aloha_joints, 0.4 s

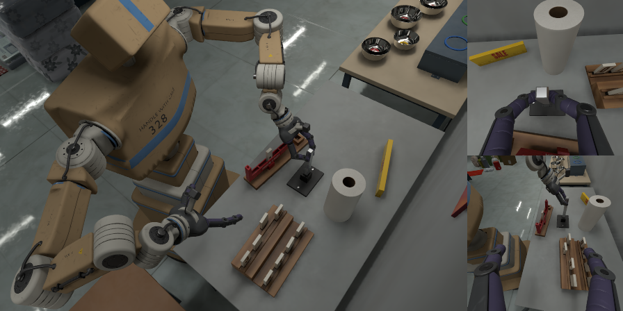R joints 90 72 -57 115 -70 37 166, 369 -243 971, 12 75 -65, 97 -22 -9, 126, tips 0 -74 146, 0 74 147. L joints 96 13 -94 91 -67 -32 -125, 544 72 815, 59 -16 -79, -30 -95 -3, 10, tips 0 11 145, 0 -15 146. Torso joints 362. Base. Camera 613 -517 1706, -28 48 -83, 92 37 -10
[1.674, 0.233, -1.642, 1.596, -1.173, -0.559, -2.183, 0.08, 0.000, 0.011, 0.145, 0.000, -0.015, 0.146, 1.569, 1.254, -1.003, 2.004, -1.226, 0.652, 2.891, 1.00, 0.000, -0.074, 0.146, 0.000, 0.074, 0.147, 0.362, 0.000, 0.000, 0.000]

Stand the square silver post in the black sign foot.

[1.638, 0.233, -1.665, 1.584, -1.127, -0.587, -2.210, 0.00, 0.000, -0.018, 0.127, 0.000, 0.031, 0.113, 1.569, 1.251, -1.004, 2.001, -1.227, 0.651, 2.889, 1.00, 0.000, -0.074, 0.146, 0.000, 0.074, 0.147, 0.362, 0.000, 0.000, 0.000]
